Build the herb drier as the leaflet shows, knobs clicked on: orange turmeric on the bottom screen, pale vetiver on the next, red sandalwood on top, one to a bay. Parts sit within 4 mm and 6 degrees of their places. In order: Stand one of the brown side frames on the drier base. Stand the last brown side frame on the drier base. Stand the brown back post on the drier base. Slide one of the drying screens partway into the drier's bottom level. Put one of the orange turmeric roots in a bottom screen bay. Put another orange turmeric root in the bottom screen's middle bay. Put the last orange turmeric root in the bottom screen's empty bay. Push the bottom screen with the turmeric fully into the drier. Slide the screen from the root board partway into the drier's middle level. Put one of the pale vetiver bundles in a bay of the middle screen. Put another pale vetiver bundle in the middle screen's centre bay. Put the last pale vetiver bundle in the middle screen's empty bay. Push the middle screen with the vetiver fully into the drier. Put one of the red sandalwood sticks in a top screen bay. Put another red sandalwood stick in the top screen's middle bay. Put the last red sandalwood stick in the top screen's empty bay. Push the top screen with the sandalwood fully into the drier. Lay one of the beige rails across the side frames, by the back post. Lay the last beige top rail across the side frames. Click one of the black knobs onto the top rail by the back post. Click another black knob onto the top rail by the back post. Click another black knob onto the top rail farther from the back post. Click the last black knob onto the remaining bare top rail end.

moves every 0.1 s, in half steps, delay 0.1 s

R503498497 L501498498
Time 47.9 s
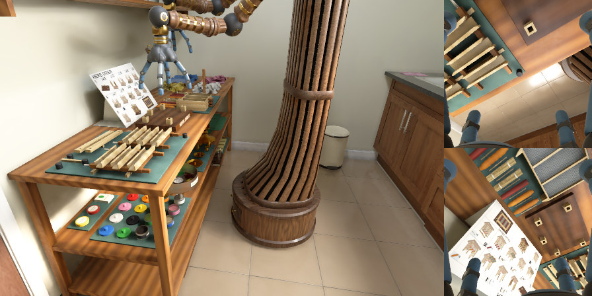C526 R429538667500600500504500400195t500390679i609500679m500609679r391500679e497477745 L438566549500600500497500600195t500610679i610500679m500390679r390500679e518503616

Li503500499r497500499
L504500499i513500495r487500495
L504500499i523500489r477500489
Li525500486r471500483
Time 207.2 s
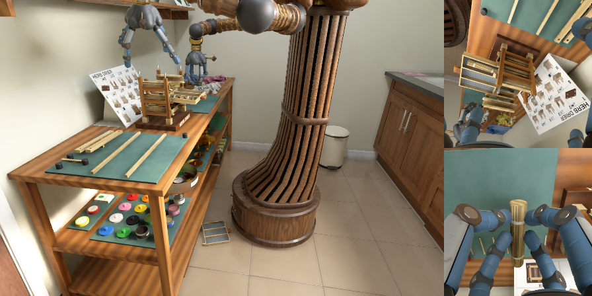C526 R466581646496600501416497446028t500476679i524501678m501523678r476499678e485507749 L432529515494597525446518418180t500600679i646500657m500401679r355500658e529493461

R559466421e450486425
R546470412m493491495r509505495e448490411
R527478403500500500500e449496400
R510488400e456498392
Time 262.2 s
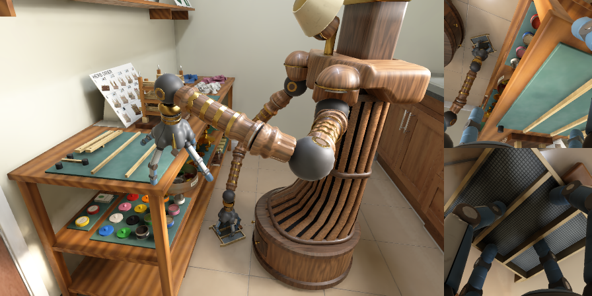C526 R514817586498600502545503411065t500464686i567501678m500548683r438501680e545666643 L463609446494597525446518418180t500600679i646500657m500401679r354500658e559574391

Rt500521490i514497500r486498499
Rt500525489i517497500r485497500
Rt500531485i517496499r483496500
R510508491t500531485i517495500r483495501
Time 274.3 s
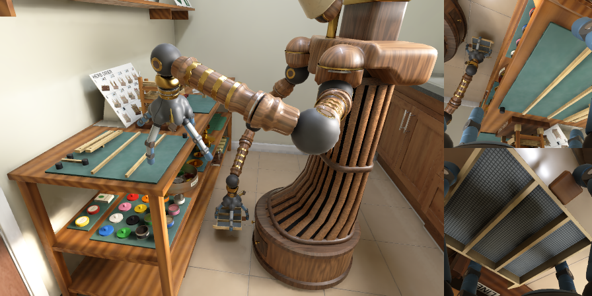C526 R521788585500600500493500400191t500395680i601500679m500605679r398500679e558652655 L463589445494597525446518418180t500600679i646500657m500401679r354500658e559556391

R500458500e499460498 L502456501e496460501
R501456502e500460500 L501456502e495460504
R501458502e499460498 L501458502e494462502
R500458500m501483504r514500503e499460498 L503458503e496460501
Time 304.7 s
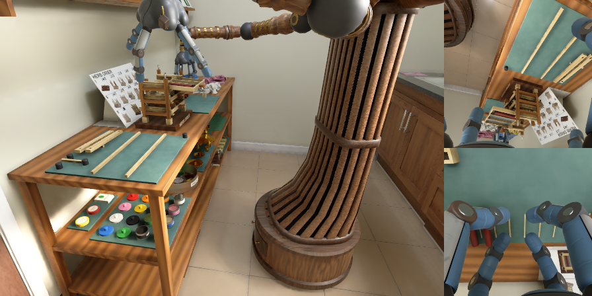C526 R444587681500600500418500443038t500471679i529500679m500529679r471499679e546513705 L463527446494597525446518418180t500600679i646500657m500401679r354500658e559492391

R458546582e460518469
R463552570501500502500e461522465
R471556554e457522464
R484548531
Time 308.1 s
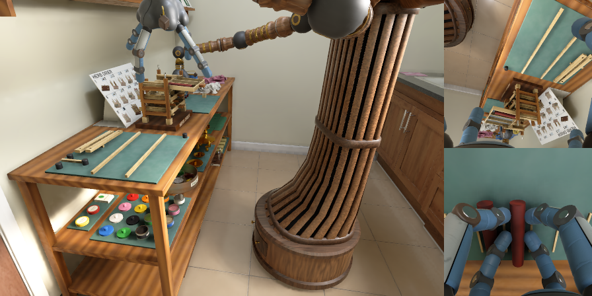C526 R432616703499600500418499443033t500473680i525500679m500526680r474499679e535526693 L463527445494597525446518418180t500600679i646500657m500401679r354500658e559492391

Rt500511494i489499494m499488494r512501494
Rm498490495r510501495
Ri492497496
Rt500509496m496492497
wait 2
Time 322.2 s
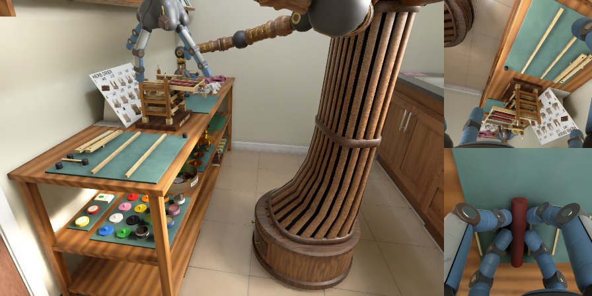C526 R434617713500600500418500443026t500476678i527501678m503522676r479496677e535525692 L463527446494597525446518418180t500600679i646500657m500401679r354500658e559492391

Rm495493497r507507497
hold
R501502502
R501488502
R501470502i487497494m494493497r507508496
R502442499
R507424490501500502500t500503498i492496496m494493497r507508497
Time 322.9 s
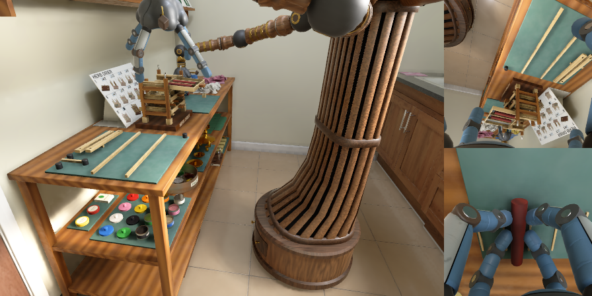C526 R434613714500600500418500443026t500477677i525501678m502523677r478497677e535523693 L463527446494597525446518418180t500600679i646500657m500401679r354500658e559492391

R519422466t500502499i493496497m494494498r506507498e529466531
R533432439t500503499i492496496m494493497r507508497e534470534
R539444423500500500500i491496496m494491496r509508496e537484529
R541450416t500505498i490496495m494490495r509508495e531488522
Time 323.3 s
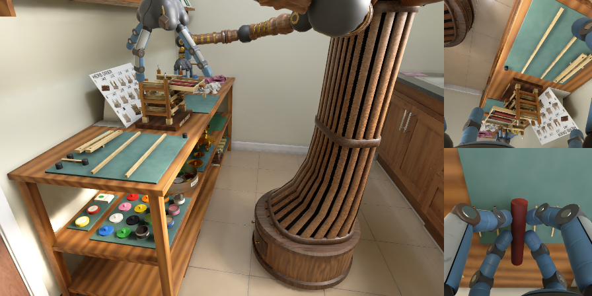C526 R439597704499600501418500443027t500477678i525501678m502523678r478498678e543516702 L463527446494597525446518418180t500600679i646500657m500401679r354500658e560492391

R542454414498502501500i490495495e526486520
R543456415
R543454415t500504498m493491496
R542454414498500499500
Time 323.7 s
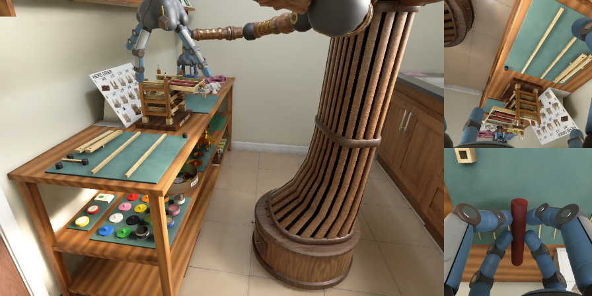C526 R448587686497600502417499444026t500477678i525501678m502523678r478498677e551513707 L463527446494597525446518418180t500600679i646500657m500401679r354500658e559492391

R543454415e505488505
R543454415e499482502
R541454414498502501500e494482500
R541454414
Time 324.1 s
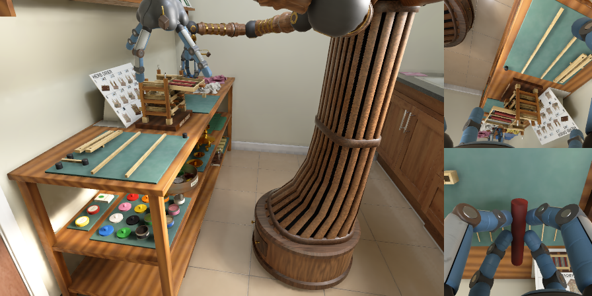C526 R457578667497600502417498444027t500477678i525501678m502523678r478498677e554510710 L463527446494597525446518418180t500600679i646500657m500401679r354500658e559492391

R543454415
R543454415
R543454415498500499500i491494496m492491495e476484488
R541454414498500501500e471478485
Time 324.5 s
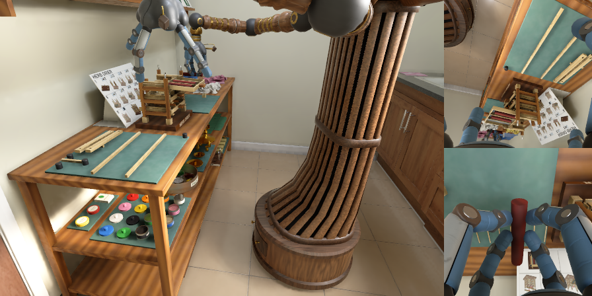C526 R466568649496600502417498445027t500477678i525501678m502523678r478498677e553507709 L463527446494597525446518418180t500600679i646500657m500401679r354500658e559492391

R540456412e466478482
R537462409e458484476
R530468405e447488467
R523474402500502500500e439490459
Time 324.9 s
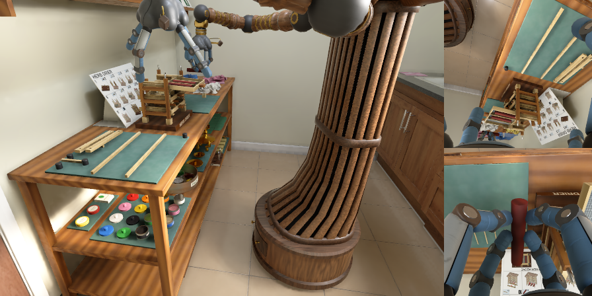C526 R474559629495600502417497445027t500477678i525501678m502523677r478498677e547503707 L463527446494597525446518418180t500600679i646500657m500401679r354500658e559492391

R515486398e432496450
R509492398e431496446
R499500401e429496439
R490506411e435504439 L502498501
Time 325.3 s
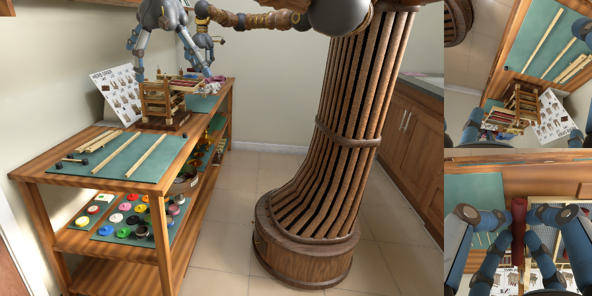C526 R476556607495600502416497446027t500477678i525501678m502523677r478498677e533500697 L463527446494597525446518418180t500600679i646500657m500401679r354500658e559491391

R469514446e454508453
R452522484
R457520508
R470514512
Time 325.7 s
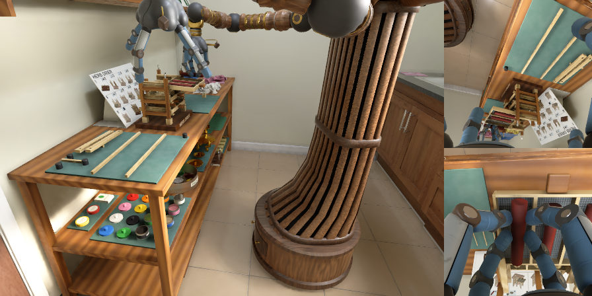C526 R468560597496600503416498446027t500477678i525501678m502523677r478498677e523501686 L463527445494597525446518418180t500600679i646500657m500401679r354500658e559492391

R484506509
Rt500503499i493494497m493492497r507508497
Rt500501499i495494497m494494497r505507497
hold
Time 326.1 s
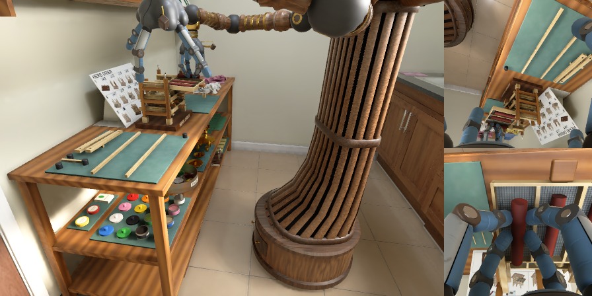C526 R465561598495600502416497446027t500477678i525501678m502523678r478498678e522502685 L463527446494597525446518418180t500600679i646500657m500401679r354500658e560492391

Rm494493497r507507497
Ri495495498
R504500505
hold
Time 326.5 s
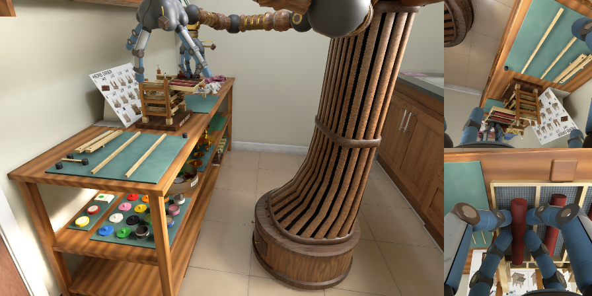C526 R465562598495600502416497446027t500476678i526500678m502523678r478498678e522502686 L463527445494597525446518418180t500600679i646500657m500401679r354500658e560492391

hold
R503498503
hold
hold
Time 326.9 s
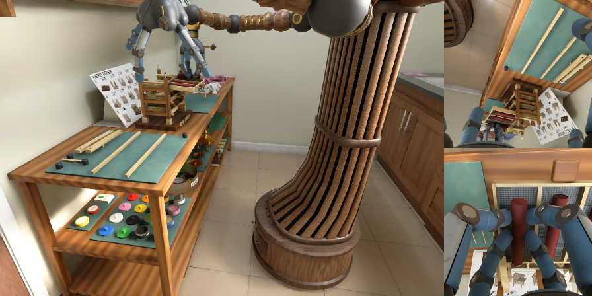C526 R465562599495600502416497446027t500476678i526500678m502523678r478498678e523503686 L463527445494597525446518418180t500600679i646500657m500401679r354500658e559492391

R499508502500498500500
R497516505500496500500
R498520507
R498518507498498501500
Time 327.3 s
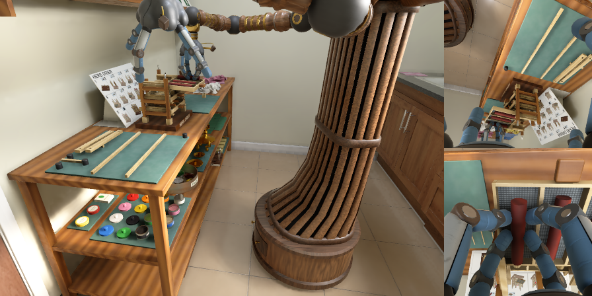C526 R464564599495600502417497444027t500476678i526500678m502523678r478498678e523504686 L463527445494597525446518418180t500600679i646500657m500401679r354500658e559492391

R499512504498498501500
hold
R502498501
hold
Ri496496498m496495497r505504497
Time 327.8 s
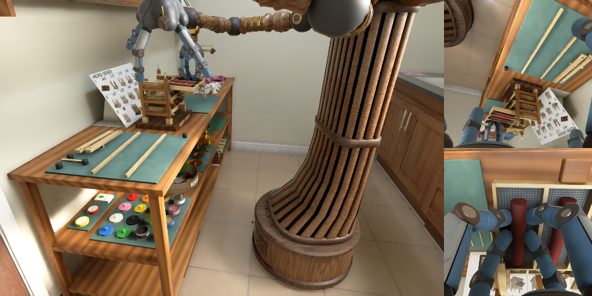C526 R464566600495600501418497443027t500476678i526500678m502523678r478498678e524506687 L463527445494597525446518418180t500600679i646500657m500401679r354500658e559492391

R502498501t500501500i499499499m499498499r502502499
Rt500499500i501500500m500501500r499500500
Rt500498500i501500500m499502500
Rt500498500i502499500m499502500r497501500
R502498501t500498500r498501500
Rm499501500
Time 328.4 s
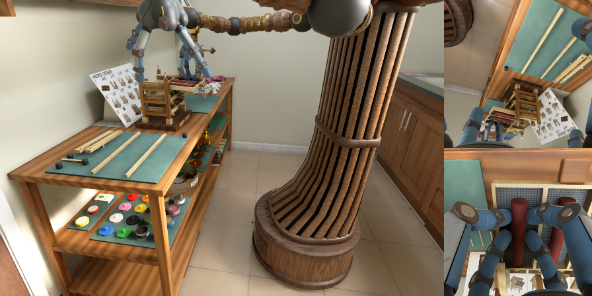C526 R464566600495600501418497443031t500474678i527501678m503525678r476497678e524506687 L463527445494597525446518418180t500600679i646500657m500401679r354500658e559492391

R502496501t500498500r499501500
R502490501
R505480503i501500500e495482495
R510468499t500500501i500500501m499502501r498501501
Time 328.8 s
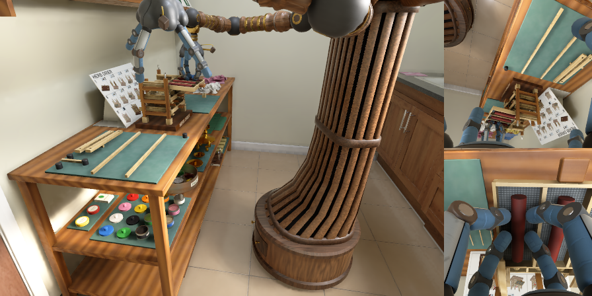C526 R464565600495600501418497443033t500473678i528500678m502525678r475498678e523505686 L463527445494597525446518418180t500600679i646500657m500401679r354500658e559492391

R523458487502500506500t500499501m499503501r497501501
R534456474503500512500m499503501r497501501
R535474455504502522500
R530496442504502530500m499501500r498501500
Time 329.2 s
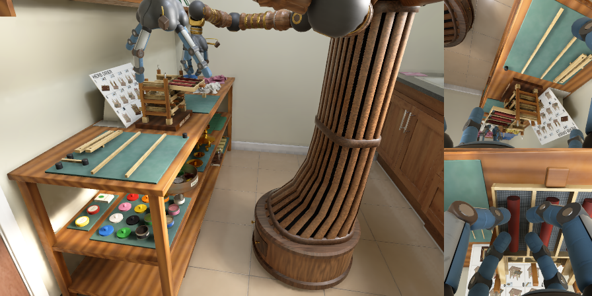C526 R469556595488599503418492444037t500472678i529500679m501528679r472499679e523500687 L463527446494597525446518418180t500600679i646500657m500401679r354500658e560492391

R525508441507502531500r499501500e472490468
R521510449506502529500i501500500e472492466
R517514462503500520500e478502473
R513518480501500510500e486508481
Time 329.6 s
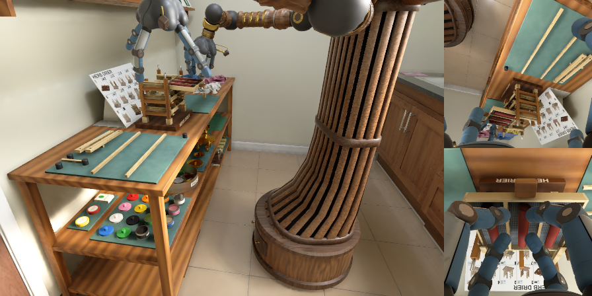C526 R473558583467594508421476444037t500472679i529500679m500528679r471500679e518498681 L463527445494597525446518418180t500600679i646500657m500401679r354500658e560491391

R507512494500500506500
hold
hold
hold
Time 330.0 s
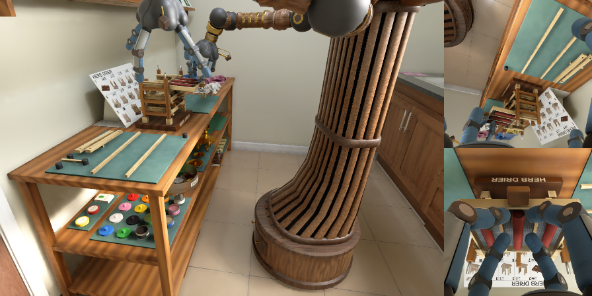C526 R473560581463593508422473444037t500472679i529500679m500528679r471500679e516498678 L463527446494597525446518418180t500600679i646500657m500401679r354500658e559492391

R502506501t500496500i503500500m500504500r497500500
R502512501t500491500i508500500m500509500r491500500
R501514502t500488500i511500500m500512500r488500500
R501514502
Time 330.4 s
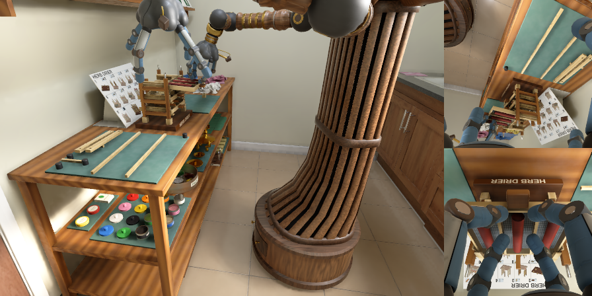C526 R473562581463593508421474444048t500466679i533500679m500533678r467500678e516499678 L463527445494597525446518418180t500600679i646500657m500401679r354500658e560492391

R501514504
R501514504
R499512502
R497510503
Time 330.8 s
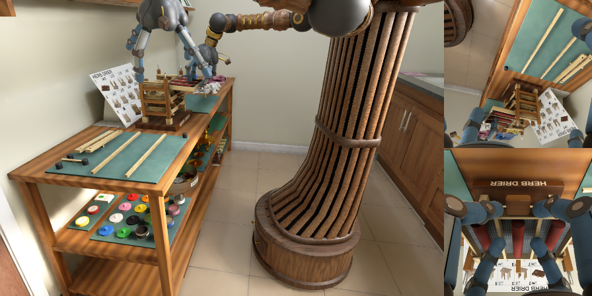C526 R473566581463593508422474444062t500459679i540500679m500541679r459500679e517502679 L463527445494597525446518418180t500600679i646500657m500401679r354500658e559492391

R495506504
R495500504
R491496505
R485494506
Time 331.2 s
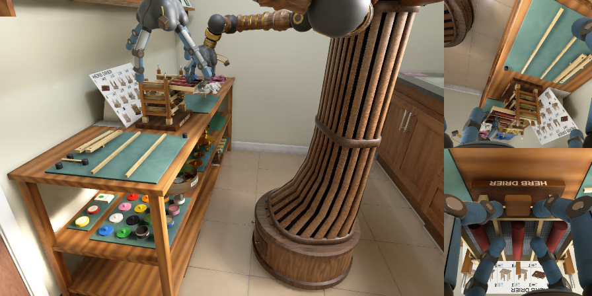C526 R471567582463593508422474444062t500459679i541500679m500541678r459500679e517503678 L463527445494597525446518418180t500600679i646500657m500401679r354500658e559492391

R481492505
R479492506t500501500
R473494507e497490497
R465496510
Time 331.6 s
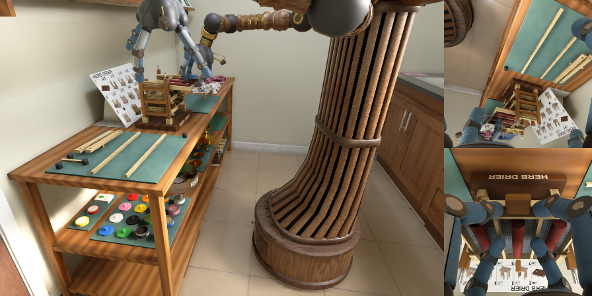C526 R467565582463593508421474444062t500459679i541500679m500541678r459500679e517502678 L463527445494597525446518418180t500600679i646500657m500401679r354500658e559492391

R461496511
R460498511i499500499
R460500511
R460498511
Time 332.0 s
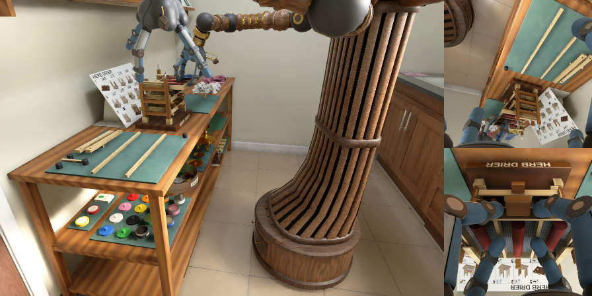C526 R457565584464593508421474444062t500460679i541500679m500541678r459500679e516501678 L463527445494597525446518418180t500600679i646500657m500401679r354500658e559492391

R460498511
R460498511i501500500e493494491
R463498510
R467498509
